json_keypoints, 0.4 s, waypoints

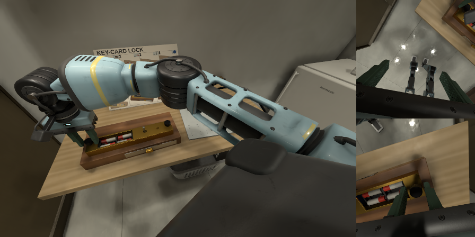R 599 6 91, 0 0 -100, 45 89 0, 36. L 404 154 283, 0 0 -100, 0 -100 0, 110. Base. Head -40 43. Camera 198 -54 449, 55 -47 -69, -65 -76 0
{"right": {"points": [599.5, 5.9, 210.9, 586.7, -18.9, 90.9, 612.1, 30.9, 90.9]}, "left": {"points": [403.9, 154.2, 403.0, 403.8, 89.2, 283.1, 403.7, 219.2, 283.0]}, "base": [0.0, 0.0, 0.000], "head": [-0.707, 0.755]}

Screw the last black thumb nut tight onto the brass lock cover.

{"right": {"points": [599.7, 6.0, 211.1, 610.8, -19.4, 91.0, 588.1, 31.7, 91.1]}, "left": {"points": [403.8, 154.2, 403.3, 403.8, 89.1, 283.3, 403.7, 219.1, 283.2]}, "base": [0.0, -0.1, 0.000]}
